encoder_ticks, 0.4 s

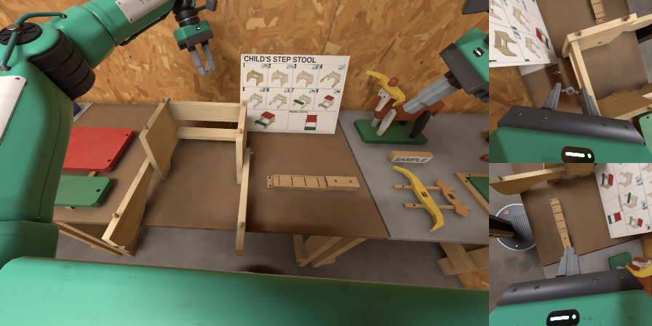R joints 140 72 -113 116 -60 84 138, 478 -323 325, 18 33 -93, 98 -9 16, 0. L joints 104 20 -94 46 -61 101 -89, 745 167 273, -18 -29 -94, -88 48 1, 39. Torso joints 602. Base. Camera 132 4 537, 63 4 -77, 6 -100 0
3638,2867,758,3368,1367,3004,3623,0,3234,2279,980,2570,1356,3197,1033,39,602,0,0,2048

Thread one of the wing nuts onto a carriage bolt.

3637,2864,758,3369,1367,3002,3625,0,3233,2283,980,2573,1356,3196,1033,29,602,0,0,2048
